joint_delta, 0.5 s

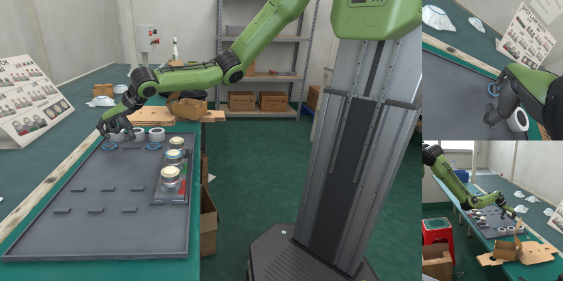R joints 16 33 72 -66 52, 525 -503 811, 0 -5 -100, 56 -83 4, 32, tips 16 14 108, 16 79 109, 6 44 74, -10 40 66. Torso joints 747. Base. Camera 790 221 1150, -62 -66 -43, -74 68 1

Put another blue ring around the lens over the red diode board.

R584507326572512501t500500500i500500500m500500500r500500499
